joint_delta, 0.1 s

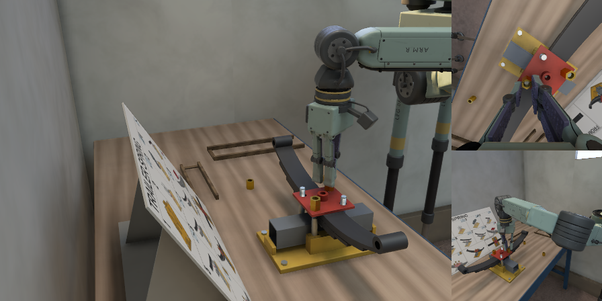R joints -69 112 83 102 67 91 -139, 695 123 138, 1 0 -100, 97 26 1, 18. Torso joints 582. Base. Camera 1268 666 515, -49 -78 -39, -84 54 -3

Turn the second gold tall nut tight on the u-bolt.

R500499500500500500503490 B500500500
